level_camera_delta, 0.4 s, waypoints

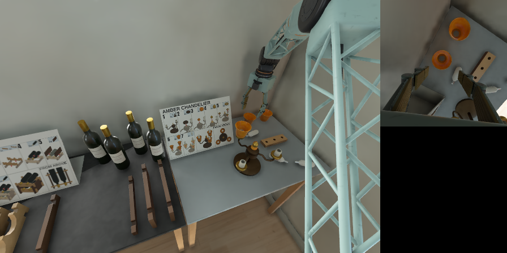R 401 631 815, -1 100 -3, 65 -2 -76, 102. Base. Camera 780, 0 69 72, 100 0 0

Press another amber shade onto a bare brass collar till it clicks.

R517539529503496499500 B500500500
